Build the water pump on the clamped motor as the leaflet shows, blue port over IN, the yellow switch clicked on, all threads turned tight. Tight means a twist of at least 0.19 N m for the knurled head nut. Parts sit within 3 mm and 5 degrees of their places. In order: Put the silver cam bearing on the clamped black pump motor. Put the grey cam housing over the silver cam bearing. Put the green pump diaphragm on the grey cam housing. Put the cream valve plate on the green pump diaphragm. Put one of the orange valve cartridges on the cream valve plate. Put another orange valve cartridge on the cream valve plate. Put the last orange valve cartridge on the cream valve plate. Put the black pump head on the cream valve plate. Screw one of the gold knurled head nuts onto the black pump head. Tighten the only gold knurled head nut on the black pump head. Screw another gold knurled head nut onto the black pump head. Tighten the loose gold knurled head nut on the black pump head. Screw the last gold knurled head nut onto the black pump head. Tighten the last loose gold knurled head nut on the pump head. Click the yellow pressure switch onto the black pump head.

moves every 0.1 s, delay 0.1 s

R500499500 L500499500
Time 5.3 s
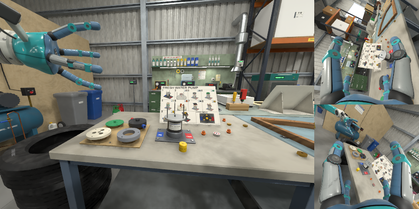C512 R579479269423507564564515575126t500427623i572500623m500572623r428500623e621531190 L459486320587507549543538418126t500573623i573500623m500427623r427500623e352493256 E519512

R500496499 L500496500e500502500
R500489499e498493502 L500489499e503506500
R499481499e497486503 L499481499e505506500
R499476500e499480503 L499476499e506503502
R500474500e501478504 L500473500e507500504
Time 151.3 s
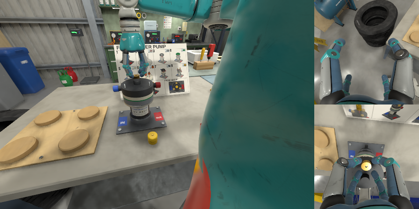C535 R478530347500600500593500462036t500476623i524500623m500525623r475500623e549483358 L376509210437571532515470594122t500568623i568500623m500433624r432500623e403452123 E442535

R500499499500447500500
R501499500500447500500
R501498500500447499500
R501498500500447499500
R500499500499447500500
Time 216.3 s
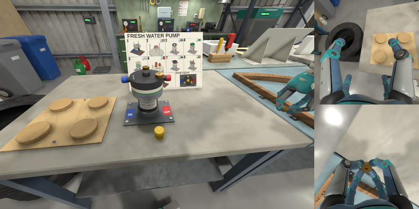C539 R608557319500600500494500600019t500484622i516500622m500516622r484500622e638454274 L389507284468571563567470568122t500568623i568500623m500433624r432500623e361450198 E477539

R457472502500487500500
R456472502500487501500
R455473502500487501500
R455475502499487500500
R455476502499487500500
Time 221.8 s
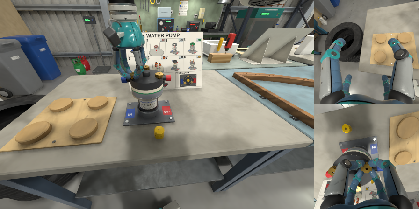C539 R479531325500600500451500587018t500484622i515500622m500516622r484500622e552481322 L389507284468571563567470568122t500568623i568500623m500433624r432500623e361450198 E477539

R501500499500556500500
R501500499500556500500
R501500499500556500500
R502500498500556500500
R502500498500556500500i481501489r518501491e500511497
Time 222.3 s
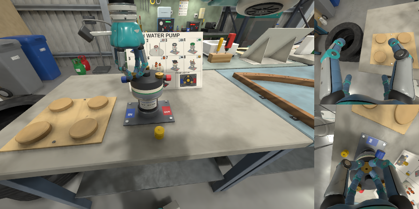C539 R479531325500600500551500586018t500484622i516500622m500516622r484500622e552484321 L389507284468571563567470568122t500568623i568500623m500433624r432500623e361450198 E477539

R501500498500556500500i481501489r517501491
R501500498500556500500i480501489r517501491
R501500498500556500500i480501489r517501491e500501500
R501500498500556500500i480501489m500482490r517501491
R501500498501556500500i480501489r517501491
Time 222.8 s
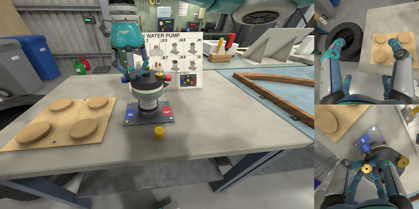C539 R479531325500600500600500509018t500484622i516500622m500516622r484500622e551487320 L389507284468571563567470568122t500568623i568500623m500433624r432500623e361450198 E477539

R501500498500556500500t500513493i480501489r517501491e500501500
R501500498500556500500i480501489r517501491e501497501
R501500498500556499500i480501489r517501491
R501500498500555500500i480501489r517501491
R501500498500555500500i480501489r517502491e501498501
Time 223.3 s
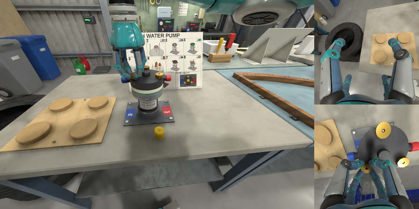C539 R479531325500600500549500413018t500484622i516500622m500516622r484500622e551488320 L389507284468571563567470568122t500568623i568500623m500433624r432500623e361450198 E477539

R501500498500556500500i480501489r517502491
R501500498500556500500i481501489r517502491
R501500498500556500500i481502489r517502491e500500500
R501500498500556500500i481502489r518502491
R501500498500556500500i481502489r518502491
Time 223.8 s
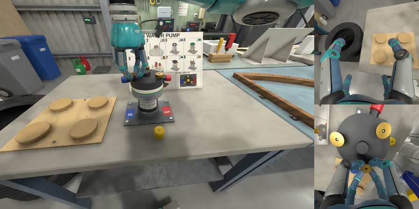C539 R479531325499600500449500414018t500484622i515500622m500516622r484500622e552487320 L389507284468571563567470568122t500568623i568500623m500433624r432500623e361450198 E477539

R501500498500555500500i481502489r518502490
R501500499500552500500t500510495i485501492m500486493r514501493
R501500499499537499500t500503499i495500498m500495498r505500498
R501500499499520499500t500499500i501500500m500501500r499500500
R501500499500509500500t500498500i502500500m500502500r498500500
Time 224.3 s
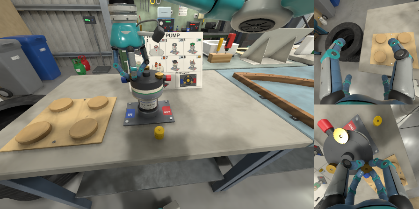C539 R479531325500600500404500472020t500484622i516500622m500517622r483500622e551490319 L389507284468571563567470568122t500568623i568500623m500433624r432500623e361450198 E477539

Rt500497500i503500500m500503500r497500500
Rt500496500i504500500m500504500r496500500
Rt500495500i506500500m500505500r495500500
Rt500496501i505500501
R500496499500497500500t500497501i504500501m500503501r497500501
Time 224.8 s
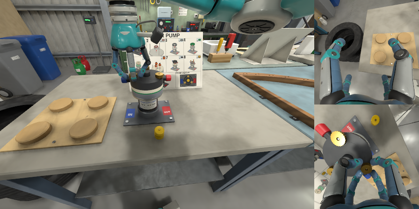C539 R479531325500600500403500477030t500478622i521500622m500522622r478500622e551491319 L389507284468571563567470568122t500568623i568500623m500433624r432500623e361450198 E477539

R500491499500489500500m500502501
R500488499500478500500t500499500
R500492499500463500500t500499500i501500500
R500497499500452500500
R501498500500448500500
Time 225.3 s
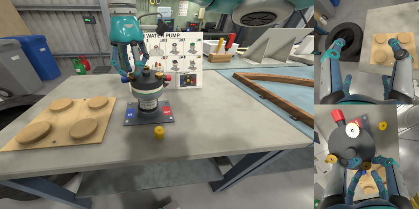C539 R479528325500600500428500430035t500476623i524500623m500524623r475500623e551486320 L389507284468571563567470568122t500568623i568500623m500433624r432500623e361450198 E477539

R501498500500448500500
R500499499500448500500
R500499499500447500500
R500498499500447500500
R500498499500448500500
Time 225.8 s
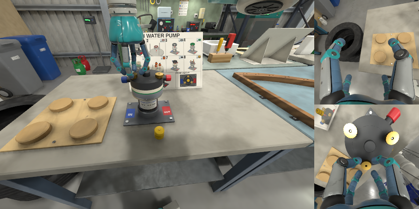C539 R479528325500600500520500402035t500475623i524500623m500524623r475500623e552482321 L389507284468571563567470568122t500568623i568500623m500433624r432500623e361450198 E477539

R501498499500448500500
R501499500500447500500
R500499500500447500500
R500498499500448500500
R500498499500448500500
